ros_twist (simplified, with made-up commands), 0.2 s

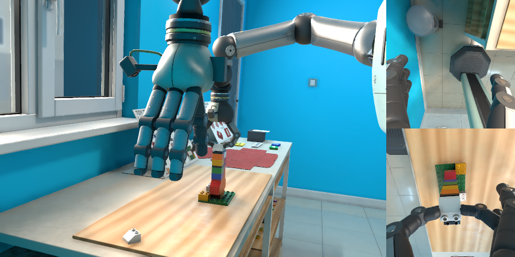R 533 -336 180, -2 -1 -100, 100 8 -3, 25, tips 0 -23 128, 23 78 145, 0 20 130, -23 78 145. L 395 290 280, 0 0 -100, 0 -100 0, 126, tips 0 76 145, 23 -74 147, 0 -74 147, -23 -74 147. Base. Camera 214 725 373, 36 -93 -12, -93 -36 5

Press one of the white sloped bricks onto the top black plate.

right_twist: {linear: {x: 0.009, y: -0.007, z: 0.000}, angular: {x: 0.00, y: 0.00, z: 0.00}}
right_gripper: {position: 0.010}
right_thumb: {thumb_x: 0.000, thumb_y: 0.000, thumb_z: 0.000}
right_index: {index_x: 0.000, index_y: 0.000, index_z: 0.000}
right_middle: {middle_x: 0.000, middle_y: 0.000, middle_z: 0.000}
right_ring: {ring_x: 0.000, ring_y: 0.000, ring_z: 0.000}
left_twist: {linear: {x: 0.000, y: 0.000, z: 0.000}, angular: {x: 0.00, y: 0.00, z: 0.00}}
left_gripper: {position: 0.126}
left_thumb: {thumb_x: 0.000, thumb_y: 0.000, thumb_z: 0.000}
left_index: {index_x: 0.000, index_y: 0.000, index_z: 0.000}
left_middle: {middle_x: 0.000, middle_y: 0.000, middle_z: 0.000}
left_ring: {ring_x: 0.000, ring_y: 0.000, ring_z: 0.000}
cmd_vel: {linear: {x: 0.000, y: 0.000}, angular: {z: 0.00}}
